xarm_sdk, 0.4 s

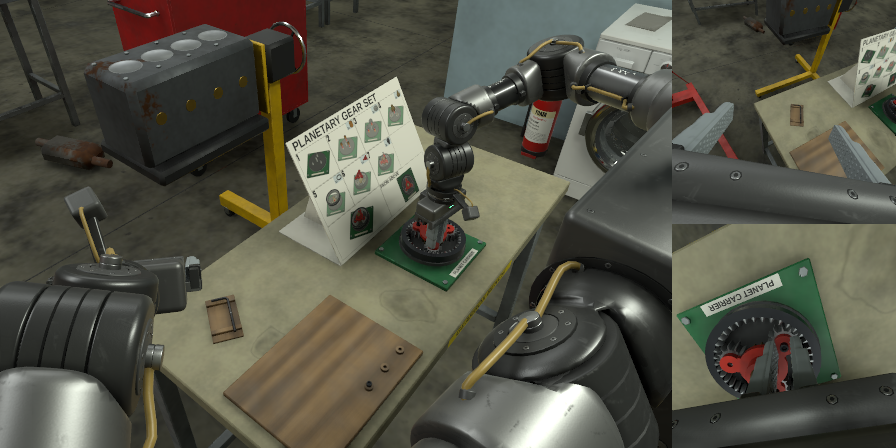R 471 -241 69, 0 0 -100, 5 100 0, 16. L 492 382 402, 72 -40 -56, -53 -84 -8, 110. Base. Camera 45 527 821, 53 -56 -64, -72 -69 1
right.set_servo_cartesian([470.8, -240.9, 69.3, -179.9, -0.1, 177.4])
right.set_gripper_position(121)
left.set_servo_cartesian([491.7, 381.7, 402.5, -171.5, -55.3, -39.2])
left.set_gripper_position(850)
base.move(0.0, 0.0, 0.0)

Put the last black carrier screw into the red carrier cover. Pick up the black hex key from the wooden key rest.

right.set_servo_cartesian([462.4, -213.6, 115.5, -180.0, 0.2, 182.1])
right.set_gripper_position(175)
left.set_servo_cartesian([518.4, 350.3, 352.9, -172.8, -52.5, -37.9])
left.set_gripper_position(541)
base.move(0.1, 0.0, 0.0)
